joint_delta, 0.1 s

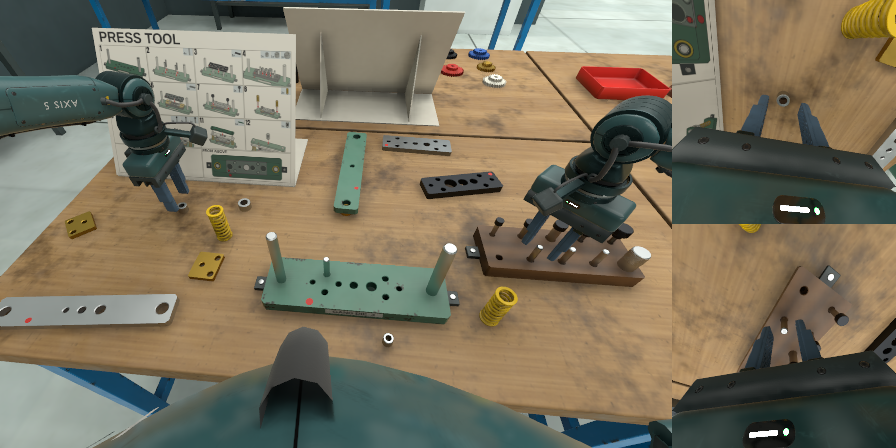R joints 93 77 -101 112 -93 82 -89, 394 -368 921, 0 0 -100, 82 57 0, 32. L joints 98 29 -124 58 -67 69 -77, 596 270 892, 0 0 -100, -98 18 0, 42. Torso joints 395. Base. Head -5 48. Camera 108 -7 1322, 67 -6 -74, -9 -100 0

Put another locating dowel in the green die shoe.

R487498495498490485502500 L500500500501500500500500 B500500500
